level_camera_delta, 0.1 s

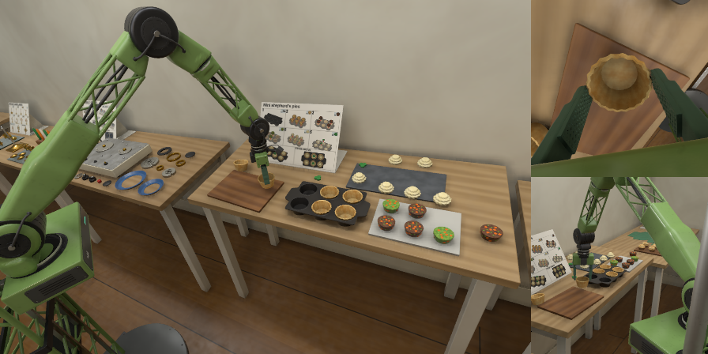R -132 731 1021, 0 100 0, 11 0 -99, 73. Base. Camera 822, -11 58 81, 98 18 0

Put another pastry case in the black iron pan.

R537494461500500500492 B500500500
